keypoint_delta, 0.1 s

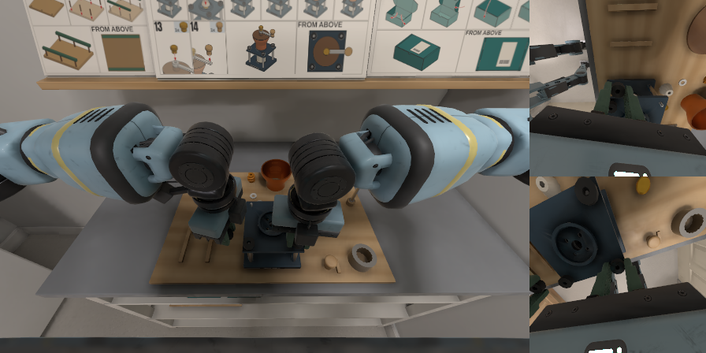R 70 376 178, 0 100 0, 99 0 -12, 24. L -79 369 193, 0 100 0, 24 0 97, 23. Base. Head 0 46. Camera 1351, 0 72 70, 100 0 0

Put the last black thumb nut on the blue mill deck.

R500500500523500497477500503 L506499522487500479513500521 B500500500 E500499
